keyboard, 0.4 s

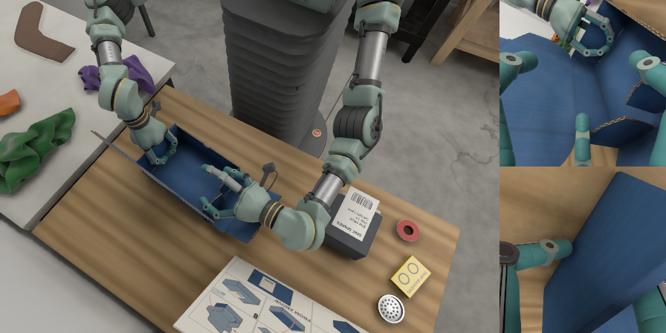R -254 719 374, 18 97 -14, 78 -23 -57, 7, tips 0 -21 139, 6 2 141, -8 2 141. L -96 622 254, -83 15 54, 54 50 68, 98, tips 0 59 147, 50 -29 146, -46 -27 147. Base. Camera 731, -1 90 43, 100 1 0

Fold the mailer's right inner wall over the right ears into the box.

R> a1 r14 i4 j5 z5 thumb 0 0 1 index 1 -1 0 middle 2 -2 0 L> z19 middle -3 -2 -2
